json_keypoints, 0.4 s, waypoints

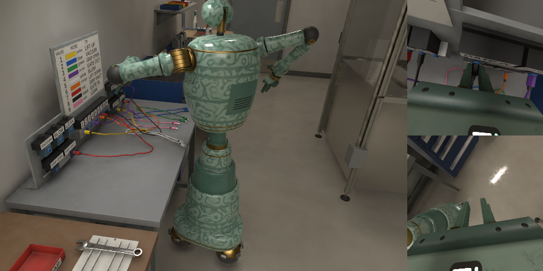R 106 -482 153, 49 0 -87, 1 -100 0, 26. L 523 361 168, 35 36 -86, 71 -71 -1, 16. Base. Camera -1146 1042 827, 68 -56 -47, -61 -79 5
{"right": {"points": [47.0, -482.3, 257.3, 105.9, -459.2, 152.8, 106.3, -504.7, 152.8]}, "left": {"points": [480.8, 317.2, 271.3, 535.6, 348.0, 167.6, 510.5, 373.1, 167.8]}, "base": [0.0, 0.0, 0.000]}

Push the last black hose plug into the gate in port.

{"right": {"points": [48.3, -482.5, 257.6, 106.2, -459.2, 152.6, 106.6, -504.7, 152.6]}, "left": {"points": [480.0, 315.6, 271.6, 537.6, 342.7, 167.3, 505.2, 374.7, 167.7]}, "base": [-0.3, -0.3, -0.001]}
